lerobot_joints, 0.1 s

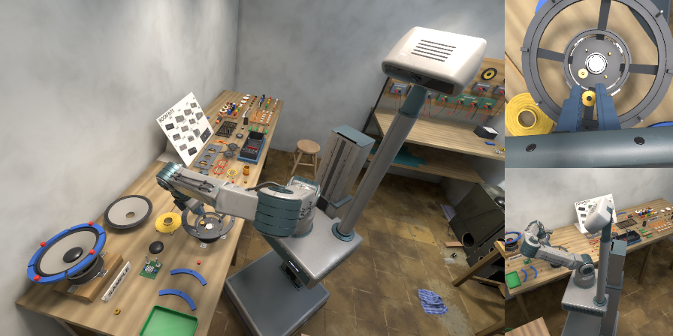R joints -32 57 -84 114 39 76 102, 388 -197 166, -36 -6 -93, -15 99 0, 14. Torso joints 506. Base. Camera 630 359 848, -52 -60 -62, -80 59 10
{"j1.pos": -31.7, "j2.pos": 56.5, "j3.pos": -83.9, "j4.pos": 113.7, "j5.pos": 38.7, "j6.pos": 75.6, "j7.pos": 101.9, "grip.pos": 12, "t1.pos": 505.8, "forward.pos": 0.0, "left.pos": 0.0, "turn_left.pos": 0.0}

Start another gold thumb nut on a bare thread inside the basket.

{"j1.pos": -29.2, "j2.pos": 59.7, "j3.pos": -86.9, "j4.pos": 118.4, "j5.pos": 44.5, "j6.pos": 83.1, "j7.pos": 118.1, "grip.pos": 0, "t1.pos": 506.0, "forward.pos": 0.0, "left.pos": 0.0, "turn_left.pos": 0.0}
